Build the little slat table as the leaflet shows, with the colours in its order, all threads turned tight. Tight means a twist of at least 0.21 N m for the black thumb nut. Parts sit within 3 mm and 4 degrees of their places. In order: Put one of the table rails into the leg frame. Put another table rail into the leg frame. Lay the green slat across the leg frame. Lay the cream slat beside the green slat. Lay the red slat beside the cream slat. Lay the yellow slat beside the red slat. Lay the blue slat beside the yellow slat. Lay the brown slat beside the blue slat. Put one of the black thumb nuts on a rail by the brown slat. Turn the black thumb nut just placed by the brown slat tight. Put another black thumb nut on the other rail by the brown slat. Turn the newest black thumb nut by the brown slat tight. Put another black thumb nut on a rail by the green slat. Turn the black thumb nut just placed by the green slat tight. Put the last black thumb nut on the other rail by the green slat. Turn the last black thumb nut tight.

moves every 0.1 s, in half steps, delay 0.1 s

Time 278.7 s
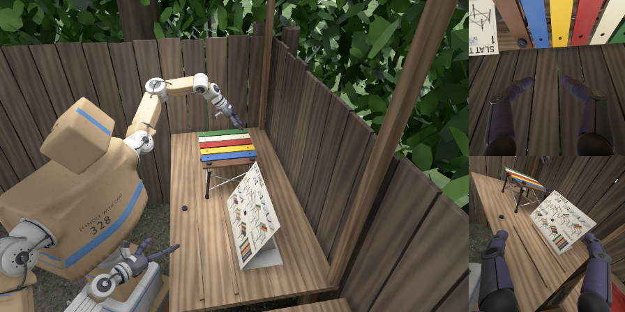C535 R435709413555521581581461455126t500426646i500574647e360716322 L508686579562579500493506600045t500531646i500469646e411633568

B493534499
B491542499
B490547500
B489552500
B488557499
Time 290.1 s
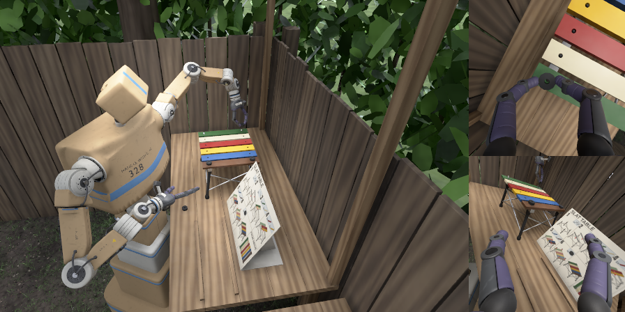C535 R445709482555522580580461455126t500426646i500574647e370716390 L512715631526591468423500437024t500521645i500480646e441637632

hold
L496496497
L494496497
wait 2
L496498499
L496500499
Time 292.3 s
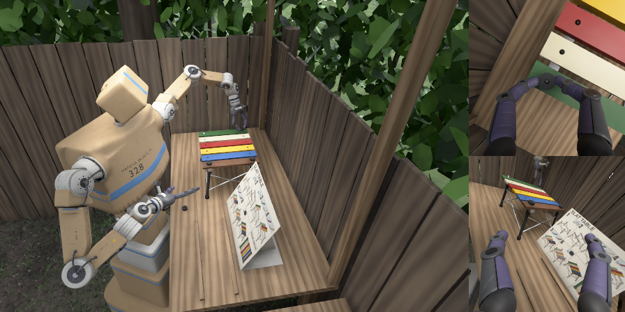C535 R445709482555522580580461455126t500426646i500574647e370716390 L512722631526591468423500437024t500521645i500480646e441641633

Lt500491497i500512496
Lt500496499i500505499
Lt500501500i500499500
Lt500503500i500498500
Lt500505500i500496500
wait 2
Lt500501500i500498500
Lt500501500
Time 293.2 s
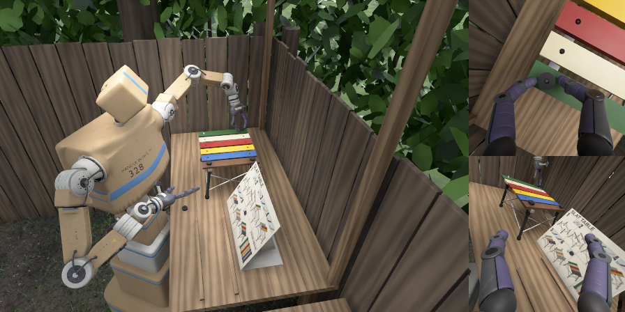C535 R445709482555522580580461455126t500426646i500574647e370716390 L512722631526591468423500437035t500526645i500475646e441641633

L496496497505500505500i500498500
L498494498513500510500
L499494496520500517500
L499494496526500520500
L501494494527500522500
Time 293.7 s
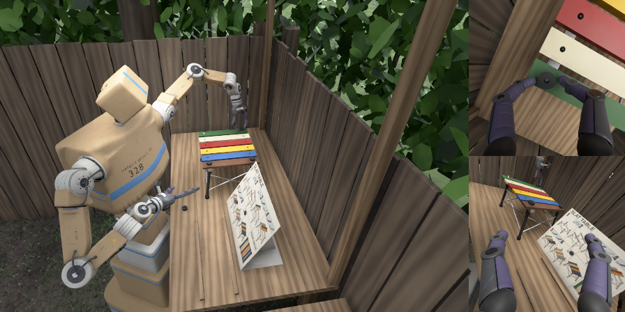C535 R445709482556522580580461455126t500426646i500574647e370716390 L512722631516597480423500436037t500527646i500473646e448636627

L501492494527500522500
L499494494523500521500
L499494496520500517500
L498496498513500510500
L498496498
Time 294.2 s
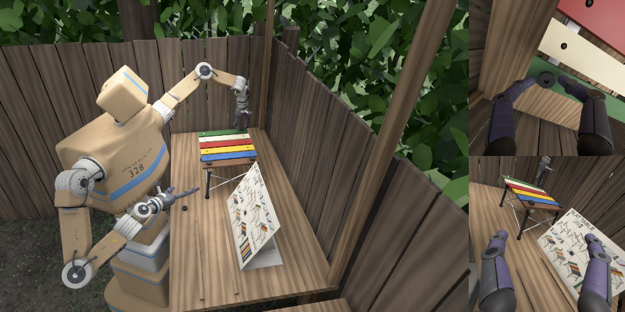C535 R445709482555522580580461455126t500426646i500574647e370716390 L512722631500600500423500436037t500527646i500473646e459631615

hold
hold
Li500501500
L498494500500494498500t500498500i500504499
L498494500500458498500t500501500i500500501
L498496498500426500500t500497499i500505499e502528514
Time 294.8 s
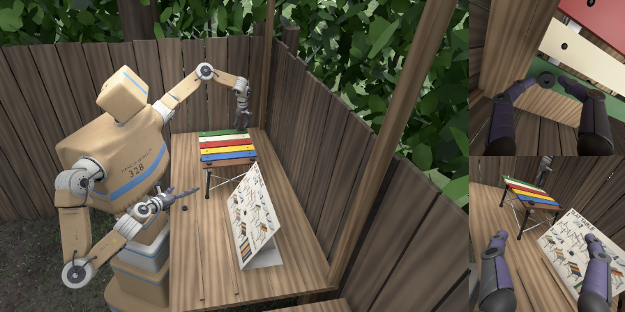C535 R445709482555522580580461455126t500426646i500574647e370716390 L512721631500600500425500433035t500526645i500475646e459631616

L496496497500440500500t500501501i500499501
L494496499500474500500i500499500
L496496499t500501501
hold
Lt500494500i500505500
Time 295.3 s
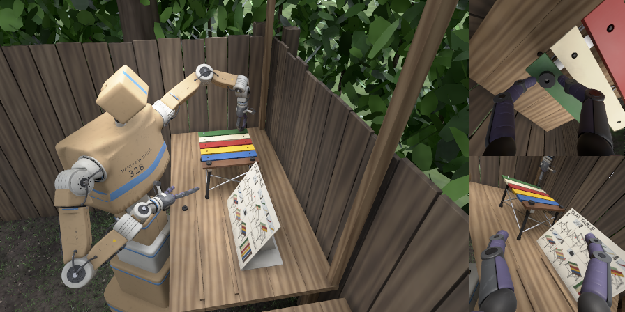C535 R445709482555522580580461455126t500426646i500574647e370715390 L512721631501600500452500412036t500527646i500474646e459634618

Li500505500
Lt500494500
Lt500499500i500505500
Lt500498499i500501500
Lt500493498i500507498
Lt500488496i500514495
Lt500485494i500519492
L496496499500508500500t500486495i500519493
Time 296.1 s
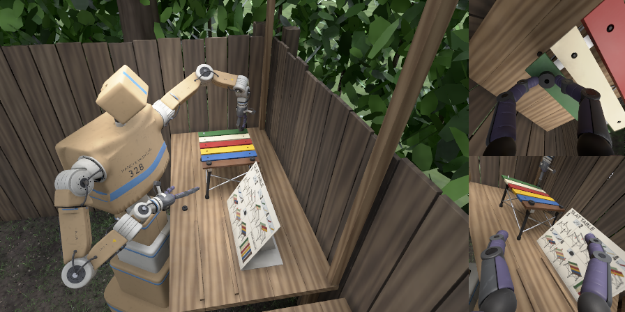C535 R445709482555522580580461455126t500426646i500574647e370715390 L512721631500600500452500412024t500520646i500480646e459634618

L496496499500546500500t500486495e504506499
L496496499500586500500
L496496499500608500500
L498496498502612500500
L498496498502612500500
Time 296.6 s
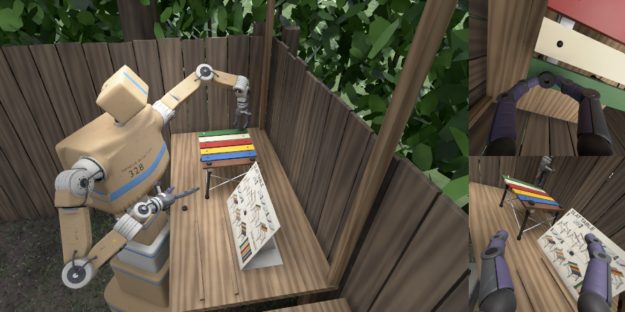C535 R445709482555522580580461455126t500426646i500574647e370716390 L512722631500600500410500456024t500520646i500480646e459634617

L498496500500612500500
L498496500500614500500
L498496500500614498500
L498496498500614498500
L498496498500614500500
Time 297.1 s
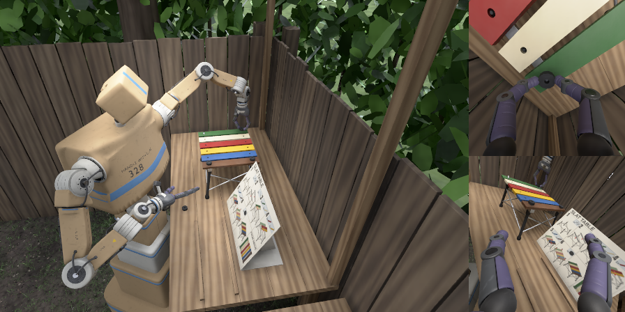C535 R445709482555522580580461455126t500426646i500574647e370716390 L512722631500600500421500561023t500520646i500480646e460628613

L498496498502614500500
L498496498502614500500
L498496498500612500500
L498496498500614500500
L498496498500616498500
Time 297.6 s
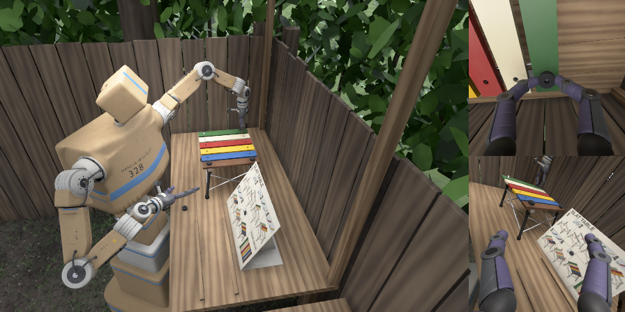C535 R445709482555522580580461455126t500426646i500574647e370716390 L512722631500600500511500599023t500520646i500480646e461625609

L498496498500612498500e511490475
L498496498500612500500
L498496498502614500500
L498496498500612500500
L498496498500612500500
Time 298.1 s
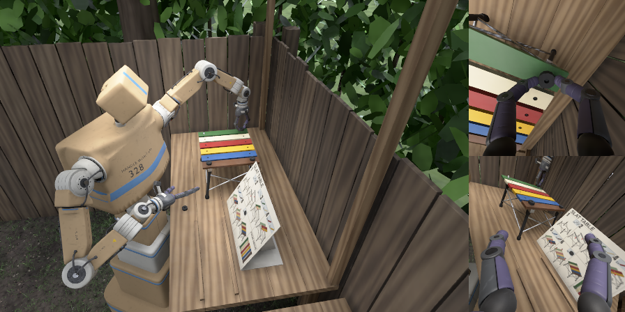C535 R445709482555522580580461455126t500426646i500574647e370716390 L512722631500600500590500543023t500520646i500480646e464623603

L498496498500612498500
L496496497500614498500
L496496497500612500500
L496496497500614500500
L496496497500614500500
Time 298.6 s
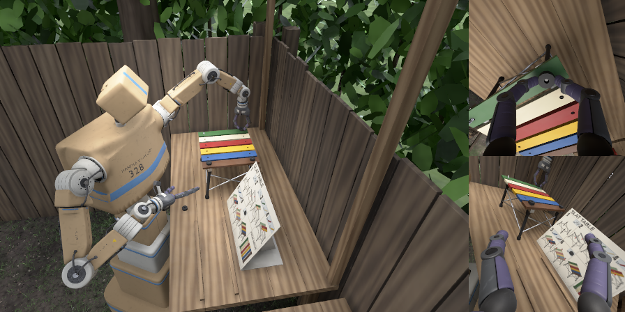C535 R445709482555522580580461455126t500426646i500574647e370716390 L512722631500600500589500454023t500520646i500480646e466623599

L496496497500612498500
L496496497500612498500e507506495
L496496497500612500500e504504501
L496496499500612500500e502504502
L496496499500608500500e502504500
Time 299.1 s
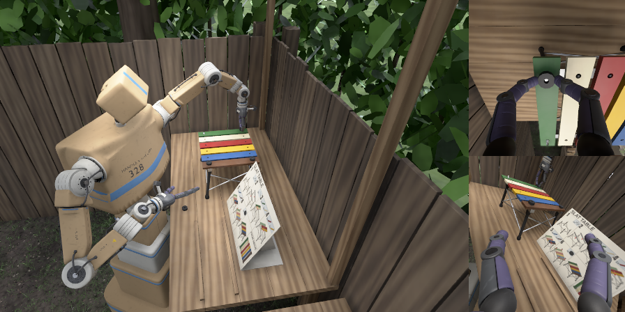C535 R445708482555522580580461455126t500426646i500574647e370715390 L512722631500600500499500400023t500520646i500480646e469624596

L496496499500570500500
L498496500500528500500
hold
hold
hold
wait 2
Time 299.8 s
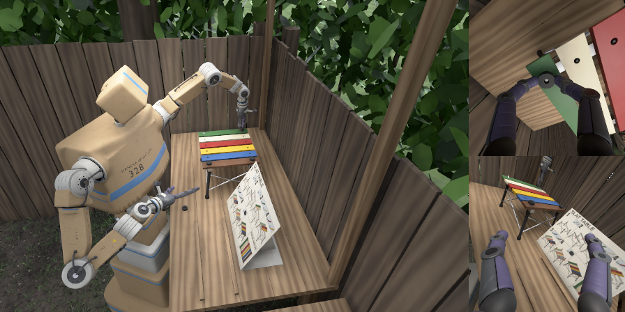C535 R445709482555522580580461455126t500426646i500574647e370716390 L512722631500600500468500405023t500520646i500480646e469625596

L498496500
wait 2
Lt500493498i500510497
L498496500500502500500t500499500i500501500
Lt500502500i500498500
L498496500502492500500t500504500i500496500
L498498500502450500500t500504500i500495500
L498496500500406498500i500497500
L496496497498384498500
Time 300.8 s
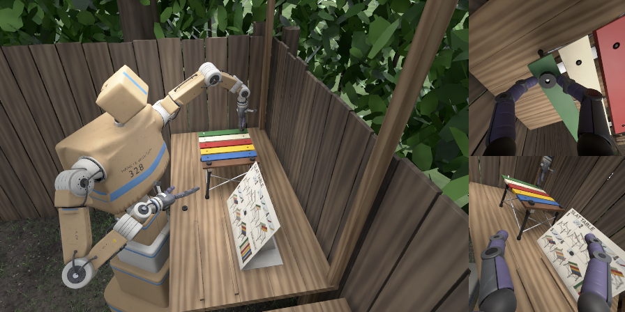C535 R445709482555522580580461455126t500426646i500574647e370716390 L512722631500600501490501400033t500525647i500475647e468624598

L496496497500380500500
L496496497500378500500t500501499i500499500
L498496498500378500500
L496496499500378500500
L498496500500378500500
